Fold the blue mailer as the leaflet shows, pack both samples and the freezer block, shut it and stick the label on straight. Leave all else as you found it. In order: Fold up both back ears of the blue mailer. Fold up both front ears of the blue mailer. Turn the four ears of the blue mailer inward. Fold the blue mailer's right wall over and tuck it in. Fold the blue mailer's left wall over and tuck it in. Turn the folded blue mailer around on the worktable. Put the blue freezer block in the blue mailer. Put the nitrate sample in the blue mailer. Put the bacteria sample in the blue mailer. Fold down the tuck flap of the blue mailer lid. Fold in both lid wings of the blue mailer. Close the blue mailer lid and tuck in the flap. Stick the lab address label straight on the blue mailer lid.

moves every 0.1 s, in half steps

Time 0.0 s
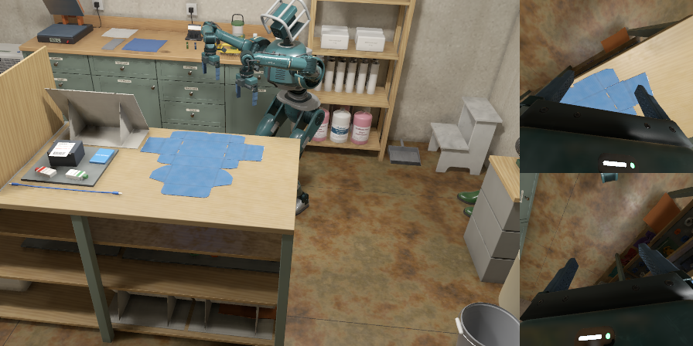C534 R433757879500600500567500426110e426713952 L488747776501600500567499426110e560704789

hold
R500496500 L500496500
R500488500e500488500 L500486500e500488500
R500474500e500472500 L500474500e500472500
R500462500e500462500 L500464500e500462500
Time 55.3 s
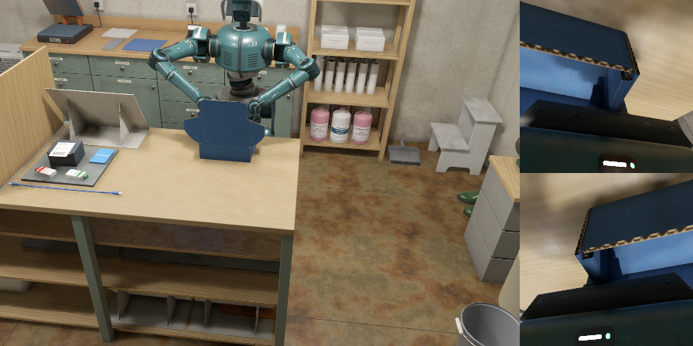C534 R436789731497597475599500489009e384697777 L496789725496597475599501489011e558696758

hold
hold
L500502497
L501508494494500499500
L499516493491500502500
L499524493491500502500
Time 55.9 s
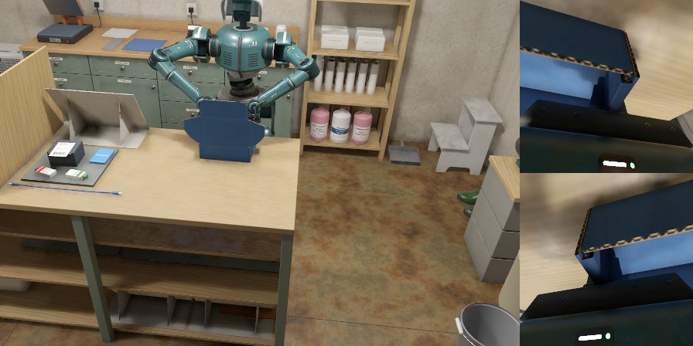C534 R436789731497597475599500488009e384697777 L496789724497596473599500489010e558696757

L499528493491500502500
L501530494
L500532497497500500516
L502534496496500495500
L505534496495500494500
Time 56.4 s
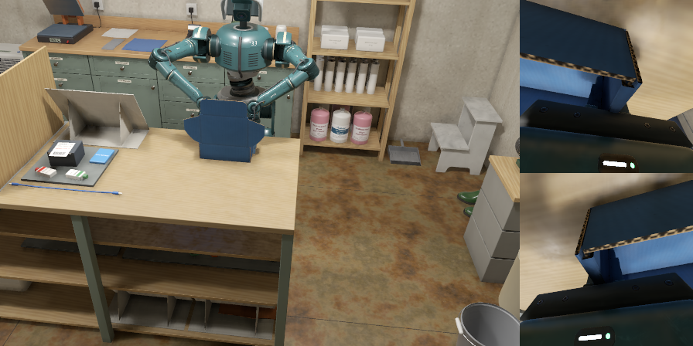C534 R436789731497597475599500488009e384697777 L496789724498595470599498489019e557697757

L506534495494498489500
L506534495493498488500
L502534496494500492500
hold
hold
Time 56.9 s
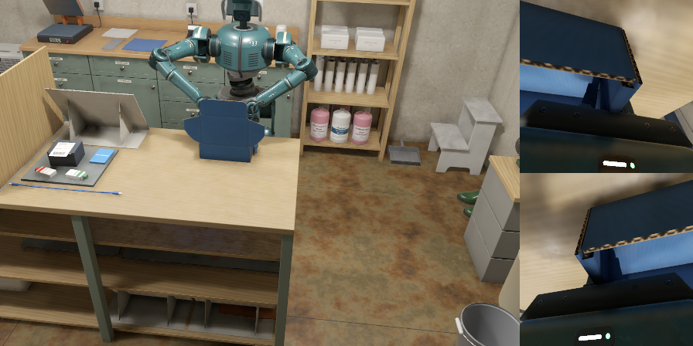C534 R436789731497597475599500488009e384697777 L496789724503595469599493488026e555696757

L498516501504498505500
L497492505510498513504
L497444502505498509500
L499396498498498504507e524436514
L506382498
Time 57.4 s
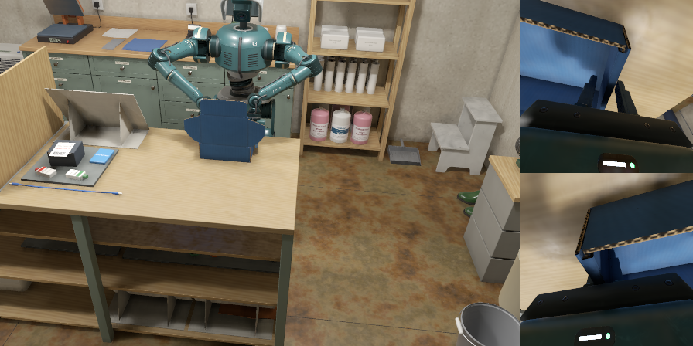C534 R436789731497597475599500489009e383697777 L496777725497597474599501489035e561690759

L518390496
L554416491
L590440485e576474544
L607454484e582482552
R500498497 L607456487502500499500
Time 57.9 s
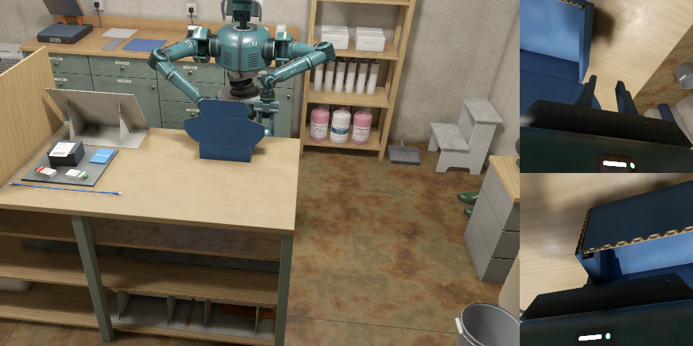C534 R436789731497597475599500489009e384696777 L513755722496596474599501489035e578680770

R501466494 L596446505503500498500
R502430496 L580432526506500498500
R512422516 L546422555512500498500
R519436531500498500500 L512418577514500499500e524472540
R513464523 L496418585516500498500e512466531
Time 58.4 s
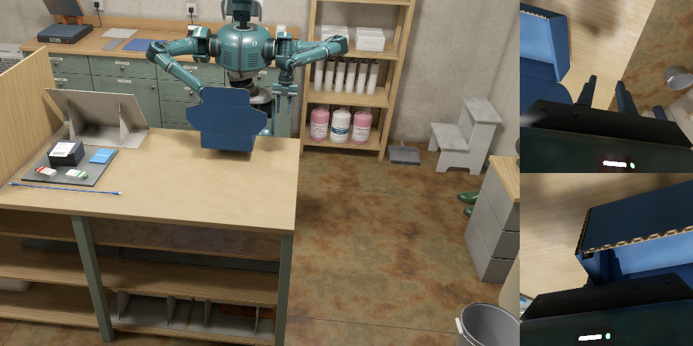C534 R439774734497596474599501490009e381688779 L530736732497598481599501489035e593676785

L491418589518500496500e507466528
L490418590518498496500
L490418590516498498500
L491418589516500498500
L492424583516500498500
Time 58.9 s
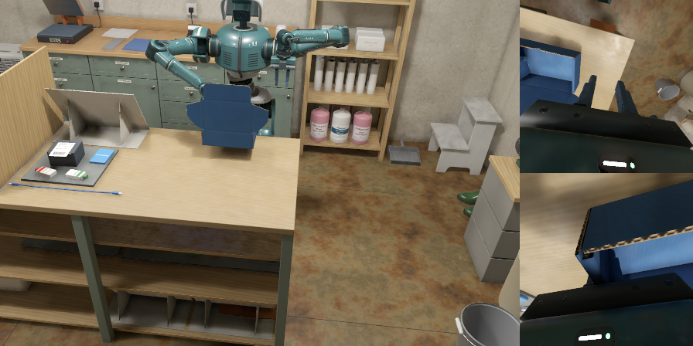C534 R439773735497597474599501490009e381687780 L528713757499600495599501489035e595668792

L494452553512500498500
hold
hold
hold
hold
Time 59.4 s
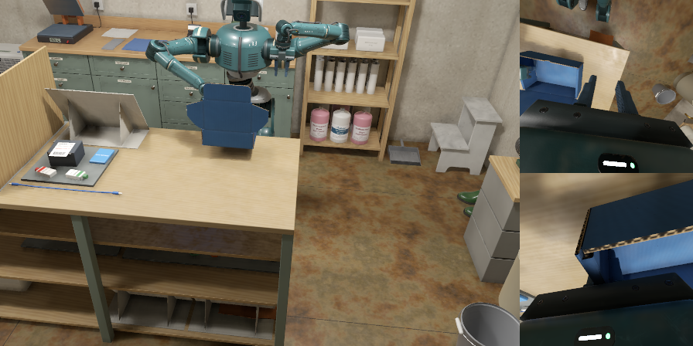C534 R439773735497597474599501490009e381687780 L527707763499600500599501489035e595666794

B499503503
B497507507
B495511513
R503498500 B494515519
B493520524
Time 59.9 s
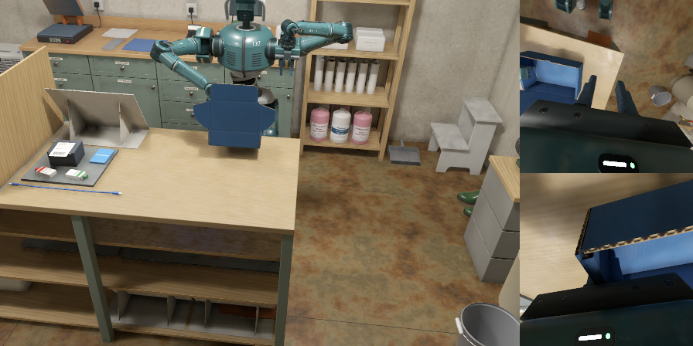C534 R448773735498597474600501494009e389687777 L535707766500600500600500493035e601666799

B491524527
B489527531
B488530535
B487532538
B487534540
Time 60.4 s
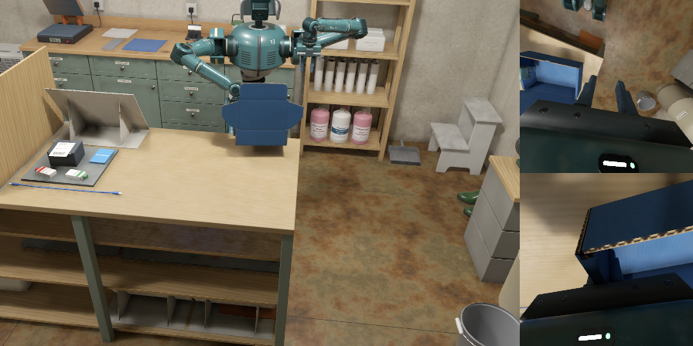C534 R479773737501597474600501506009e415687771 L561707779500600500600500506035e623666820

B486535542
B485536543
B485536543
B486535542
B486534541
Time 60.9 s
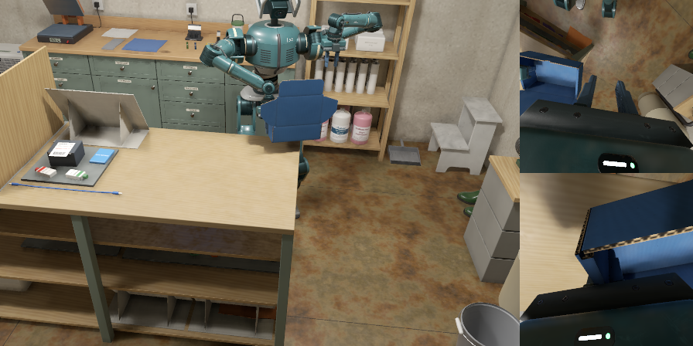C534 R518773744505597474597501522009e449687768 L592707800500600500598501522035e646666850

B487533540
B488531537
B489528533
B490525530
R498500501500500497500 B491522526
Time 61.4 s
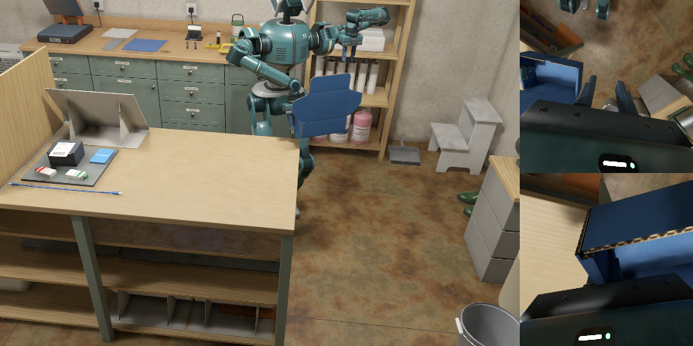C534 R549773756508597475593501536009e477687770 L615707821500600500594501535035e662666878

R500500500 B493518521
B495514516
B497509511
B498504505
B502502501
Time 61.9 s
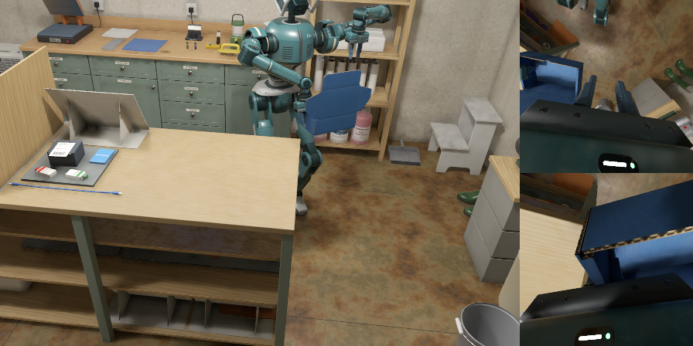C534 R561773762510597476591500541009e489687772 L624707830500600500591501540035e667666890

B508505499
B515510497
B522515496
B529520495
B536524495
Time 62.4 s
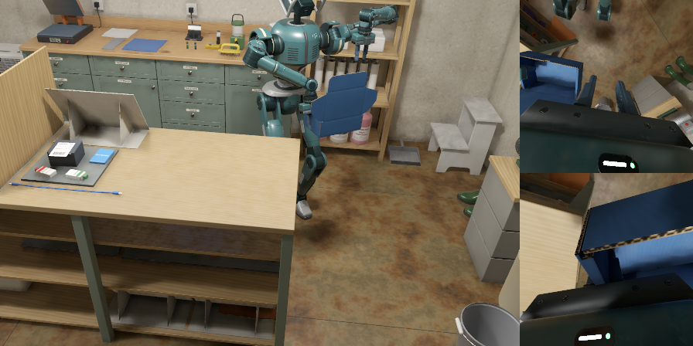C534 R569773755510596476592500540009e497687766 L632707823500600500592500539035e676666882

B542527494
B546529493
B550532492
B553534491
B555535491
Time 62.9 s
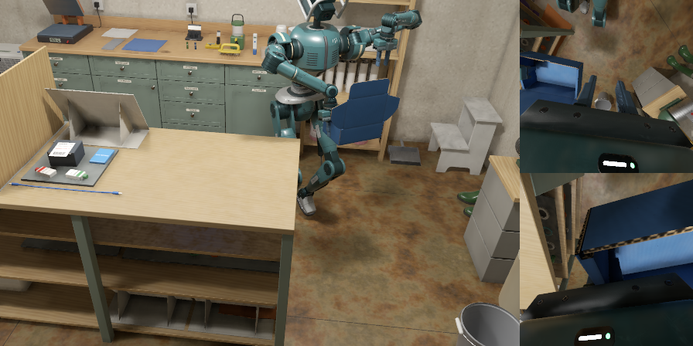C534 R591773737510596476593500537009e519687750 L656707803500600500593500537035e702666861

B555536491
R500500500500500500500 B555536491
B554535491
B553533491
B549531492
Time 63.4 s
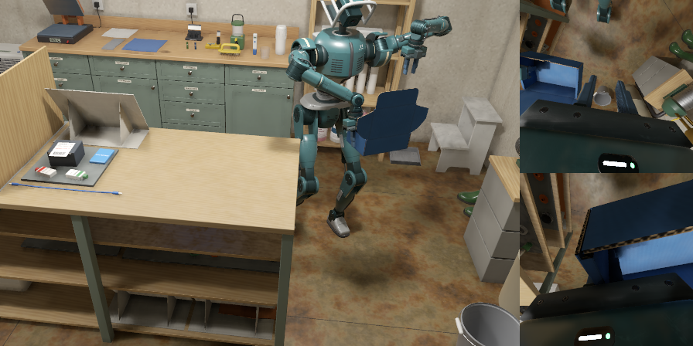C534 R616773715508597475594501534009e545687731 L684707779500600500594500533035e731666835

B545529493
B540526494
R498498501 B535522494
B528518495
B521514496
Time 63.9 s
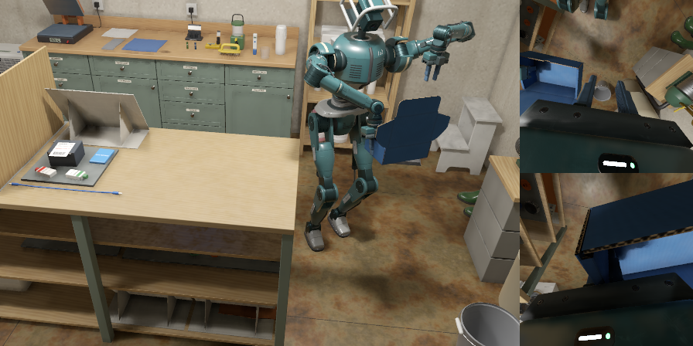C534 R633773699508597475595501531009e562687717 L702707761500600500595500531035e751666816

B514509498
B507504499
B503501499
B504501497
B510502494
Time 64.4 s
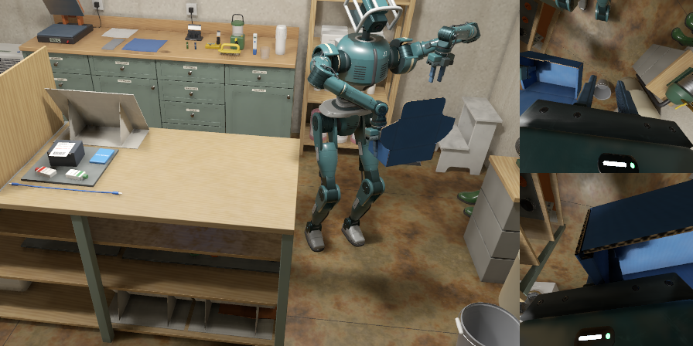C534 R636773696508596475595500531009e565687714 L705707757500600500595500530035e755666812

B516503491
B521504488
B525505485
B529505483
B533506481
